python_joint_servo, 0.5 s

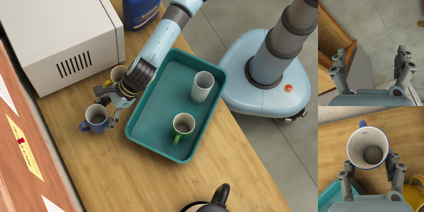R joints 29 34 44 6 -45 -130, 553 -683 841, 40 -49 -77, -85 -51 -13, 66. L joints 26 0 89 0 -114 0, 501 240 916, 0 0 -100, 0 100 0, 104. Torso joints 537. Camera 946 -512 2028, -36 0 -93, -12 99 5
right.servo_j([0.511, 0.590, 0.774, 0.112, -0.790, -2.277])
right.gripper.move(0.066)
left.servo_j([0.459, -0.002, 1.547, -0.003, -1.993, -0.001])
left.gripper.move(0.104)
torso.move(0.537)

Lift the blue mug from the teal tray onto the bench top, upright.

right.servo_j([0.550, 0.564, 0.659, 0.078, -0.707, -2.279])
right.gripper.move(0.056)
left.servo_j([0.459, -0.001, 1.546, -0.002, -1.993, -0.001])
